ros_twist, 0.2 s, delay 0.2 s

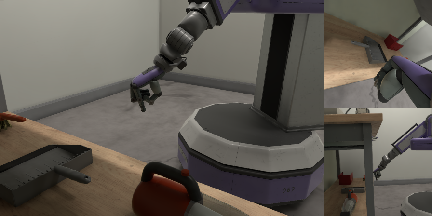R 496 206 161, 0 0 -100, 100 0 0, 0, tips 22 45 80, 18 50 119, 6 37 88, -9 31 78, -20 32 71. Camera 603 971 438, -20 -92 -33, -98 20 1

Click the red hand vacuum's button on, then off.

twist: {linear: {x: 0.001, y: -0.003, z: -0.073}, angular: {x: 0.00, y: 0.00, z: 0.00}}
gripper: {position: 0.000}
thumb: {thumb_x: 0.000, thumb_y: 0.000, thumb_z: 0.000}
index: {index_x: 0.000, index_y: 0.000, index_z: 0.000}
middle: {middle_x: 0.000, middle_y: 0.000, middle_z: 0.000}
ring: {ring_x: 0.000, ring_y: 0.000, ring_z: 0.000}
little: {little_x: 0.000, little_y: 0.000, little_z: 0.000}
